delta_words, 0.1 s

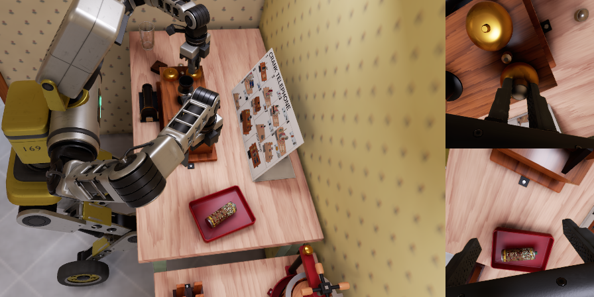R 29 923 613, 0 100 0, 69 0 72, 110. L -1 954 966, 0 100 0, 51 0 86, 21. Base. Camera 1844, 8 83 56, 99 -10 0

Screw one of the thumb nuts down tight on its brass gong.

R right 0 L right 0 cw 5 open 14 B500500500
